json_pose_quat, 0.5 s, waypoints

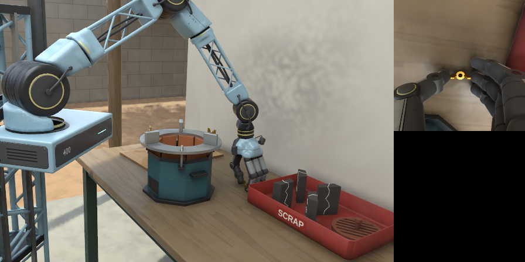R 605 467 25, 9 4 -100, 76 -65 4, 38, tips 0 -30 174, 30 30 177, 0 31 178, -30 35 177. Base. Camera 679 -916 576, -19 95 -26, 98 21 5
{"arm": {"position": [0.605, 0.467, 0.025], "rotation": [0.002, 0.907, 0.419, 0.049], "gripper": 0.038, "thumb": [0.000, -0.030, 0.174], "index": [0.030, 0.030, 0.177], "middle": [0.000, 0.031, 0.178], "ring": [-0.030, 0.035, 0.177]}, "base": [0.000, 0.000, 0.000]}

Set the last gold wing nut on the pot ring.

{"arm": {"position": [0.607, 0.467, 0.063], "rotation": [0.017, 0.910, 0.413, 0.008], "gripper": 0.047, "thumb": [0.000, -0.037, 0.176], "index": [0.030, 0.034, 0.178], "middle": [0.000, 0.034, 0.178], "ring": [-0.030, 0.034, 0.178]}}
